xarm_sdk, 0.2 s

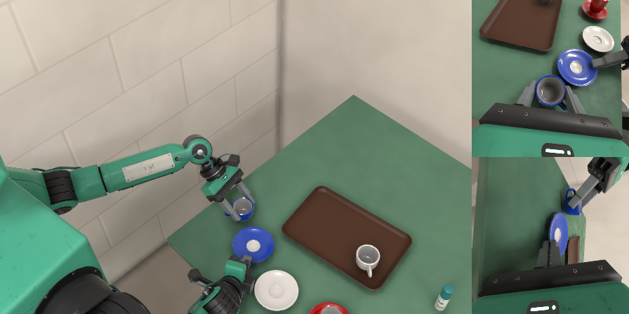R 508 -146 21, 83 28 -49, 47 16 87, 3. L 623 -47 42, 1 -69 -73, -100 -3 1, 57. Camera -41 -619 1326, 48 42 -77, 62 -79 -5
right.set_servo_cartesian([507.8, -146.0, 21.1, 119.4, 0.1, 108.5])
right.set_gripper_position(26)
left.set_servo_cartesian([622.9, -46.9, 42.0, 178.9, -43.3, -87.6])
left.set_gripper_position(439)

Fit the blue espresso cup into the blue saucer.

right.set_servo_cartesian([508.8, -146.2, 36.2, 119.5, 0.1, 110.0])
right.set_gripper_position(0)
left.set_servo_cartesian([624.0, -47.8, 63.9, 178.8, -43.3, -85.0])
left.set_gripper_position(363)
